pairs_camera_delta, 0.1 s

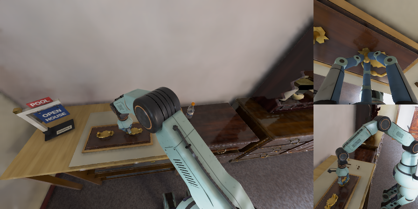R -206 185 750, 0 70 71, 100 -3 3, 10, tips 0 -12 146, 16 4 146, -7 8 145. Base. Camera 724, 0 -69 -72

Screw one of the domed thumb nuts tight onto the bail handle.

position x=+1 y=-1 z=+1 rotation rx=+0.0 ry=-1.9 rz=-2.0 grip=-10 thumb thumb_x=+1 thumb_y=+8 thumb_z=-4 index index_x=-12 index_y=-4 index_z=-6 middle middle_x=+7 middle_y=-6 middle_z=-5 | base forward=+0 left=+0 turn_left=+0.0
